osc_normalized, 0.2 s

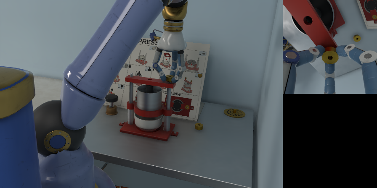R 490 -196 205, -1 0 -100, 30 -95 0, 22, tips 0 -19 146, 17 11 146, -16 9 146. Base. Camera -443 -235 510, 92 13 -37, 15 -99 3

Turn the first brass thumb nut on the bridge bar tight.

[0.002, -0.002, 0.000, -0.005, -0.007, -0.700, 0.89, 0.000, 0.000, 0.000, 0.000, 0.000, 0.000, 0.000, 0.000, 0.000, 0.000, 0.000, 0.000]
